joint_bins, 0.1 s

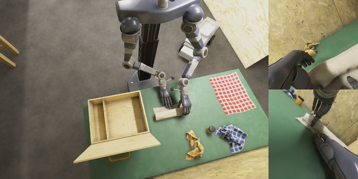R joints 26 5 -85 75 -54 -55 82, 425 28 803, 34 -2 -94, 94 4 33, 31, tips 55 104 74, 27 145 94, 4 155 100, -18 145 97, -40 123 85. L joints 53 34 -102 83 -29 -35 84, 568 98 887, 43 -17 -88, -90 0 -44, 67, tips 15 -6 125, 21 -88 126, 4 -88 125, -12 -88 122, -28 -89 109. Torso joints 696. Base. Camera 774 -347 2060, -38 9 -92, 23 97 0

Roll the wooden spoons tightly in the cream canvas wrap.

128 128 128 128 128 128 128 43 128 128 128 128 128 128 128 128 128 128 128 128 128 128 128 121 134 130 127 144 123 123 188 128 128 128 128 128 128 128 128 128 128 128 128 128 128 128 128 128 128 128
